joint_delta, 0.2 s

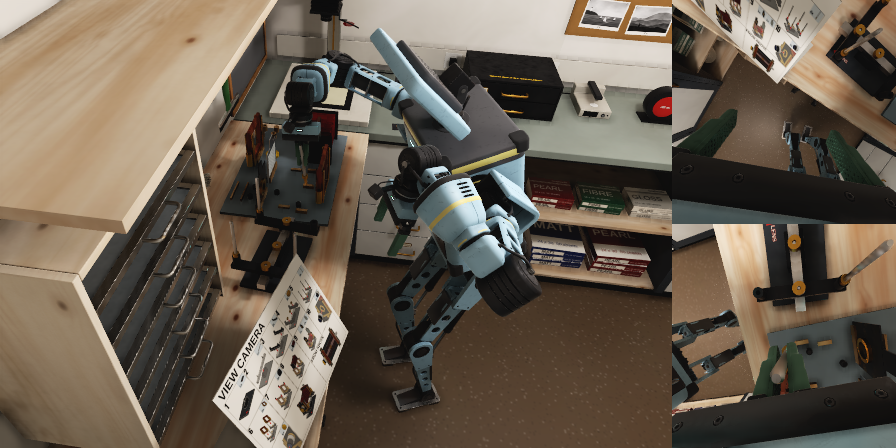R joints 121 46 -88 107 110 -85 -7, 447 -161 257, 2 26 -97, 94 -33 -7, 9. L joints 143 68 -83 132 115 -104 67, 317 289 352, 26 0 -97, 0 -100 0, 110. Torso joints 479. Base. Camera 637 1103 1175, -17 -71 -68, -98 20 3

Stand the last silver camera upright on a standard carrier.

R480441516492507538429498
